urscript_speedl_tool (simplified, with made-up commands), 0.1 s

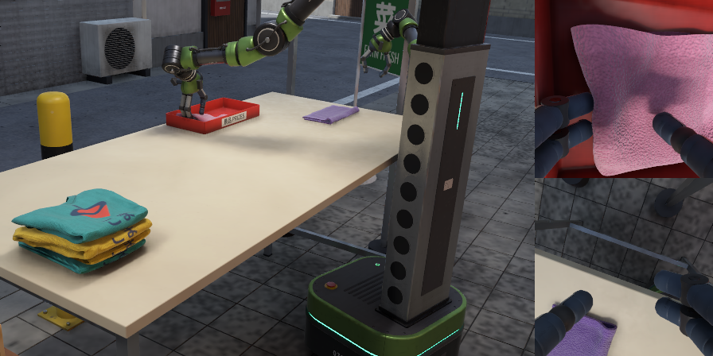R 462 455 2526, -12 99 9, 98 14 -16, 47, tips 0 -33 146, 12 31 147, -12 31 147. L -230 556 2102, 10 98 16, 53 -19 82, 44, tips 0 31 145, 12 -30 147, -12 -30 146. Base. Camera 603, 1 35 94, 100 -4 0

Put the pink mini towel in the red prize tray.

right: speedl(in_tool([0.000, 0.000, 0.000, 0.00, 0.00, 0.00]), a=5)
right: rq_move(160)
right: set_thumb([0.000, 0.000, 0.000])
right: set_index([0.000, 0.000, 0.000])
right: set_middle([0.000, 0.000, 0.000])
left: speedl(in_tool([-0.004, 0.003, -0.015, 0.00, 0.00, 0.00]), a=5)
left: rq_move(157)
left: set_thumb([0.000, 0.000, 0.000])
left: set_index([0.000, 0.000, 0.000])
left: set_middle([0.000, 0.000, 0.000])
set_base([0.000, 0.000, 0.00])
